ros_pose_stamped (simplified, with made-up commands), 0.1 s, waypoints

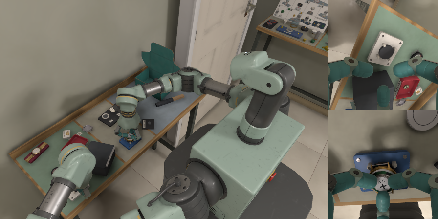R 479 39 36, 0 0 -100, -50 -87 0, 17, tips 0 -18 133, 14 8 133, -14 8 133. L 396 346 119, 32 5 -95, 45 87 20, 31, tips 0 23 133, 20 -12 132, -20 -11 132. Base. Camera -68 442 918, 46 -52 -72, -71 -70 5
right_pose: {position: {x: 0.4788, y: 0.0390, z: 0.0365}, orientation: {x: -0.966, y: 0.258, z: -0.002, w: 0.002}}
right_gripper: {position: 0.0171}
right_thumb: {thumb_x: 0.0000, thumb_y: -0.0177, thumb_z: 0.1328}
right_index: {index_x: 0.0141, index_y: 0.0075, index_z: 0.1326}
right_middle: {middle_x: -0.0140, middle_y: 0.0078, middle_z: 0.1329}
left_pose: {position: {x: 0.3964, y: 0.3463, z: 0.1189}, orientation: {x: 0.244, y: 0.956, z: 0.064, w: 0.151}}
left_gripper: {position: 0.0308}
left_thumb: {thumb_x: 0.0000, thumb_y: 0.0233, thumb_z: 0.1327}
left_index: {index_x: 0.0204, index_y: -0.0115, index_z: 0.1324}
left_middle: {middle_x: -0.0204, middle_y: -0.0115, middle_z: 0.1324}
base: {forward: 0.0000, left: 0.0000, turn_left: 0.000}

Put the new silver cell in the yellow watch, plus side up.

right_pose: {position: {x: 0.4788, y: 0.0390, z: 0.0305}, orientation: {x: -0.966, y: 0.257, z: -0.005, w: 0.000}}
right_gripper: {position: 0.0021}
right_thumb: {thumb_x: 0.0000, thumb_y: -0.0098, thumb_z: 0.1283}
right_index: {index_x: 0.0031, index_y: 0.0011, index_z: 0.1250}
right_middle: {middle_x: -0.0034, middle_y: 0.0015, middle_z: 0.1258}
left_pose: {position: {x: 0.3960, y: 0.3466, z: 0.1194}, orientation: {x: 0.244, y: 0.956, z: 0.064, w: 0.151}}
left_gripper: {position: 0.0312}
left_thumb: {thumb_x: 0.0000, thumb_y: 0.0239, thumb_z: 0.1320}
left_index: {index_x: 0.0213, index_y: -0.0115, index_z: 0.1332}
left_middle: {middle_x: -0.0205, middle_y: -0.0116, middle_z: 0.1323}
base: {forward: -0.0004, left: 0.0003, turn_left: 0.000}
